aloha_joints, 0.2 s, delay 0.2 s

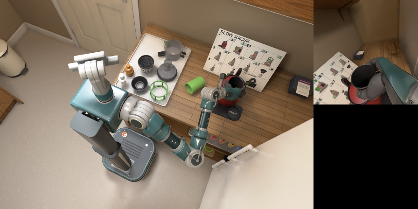R joints -15 54 28 121 14 -74 117, 488 -513 1073, 82 0 -57, 0 -100 0, 72, tips 15 5 124, 21 92 125, 4 92 125, -13 90 122, -27 87 110. Torso joints 738. Base. Camera -212 -374 2151, 35 17 -92, 43 -90 0
[-0.255, 0.939, 0.495, 2.120, 0.251, -1.292, 2.043, 0.75, 0.015, 0.005, 0.124, 0.021, 0.092, 0.125, 0.004, 0.092, 0.125, -0.013, 0.090, 0.122, -0.027, 0.087, 0.110, 0.738, 0.000, 0.000, 0.000]

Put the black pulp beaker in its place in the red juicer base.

[-0.340, 0.889, 0.672, 1.985, 0.276, -1.193, 1.951, 0.60, 0.016, 0.036, 0.120, 0.021, 0.075, 0.125, 0.004, 0.082, 0.124, -0.012, 0.085, 0.122, -0.027, 0.089, 0.109, 0.739, 0.000, 0.000, 0.000]
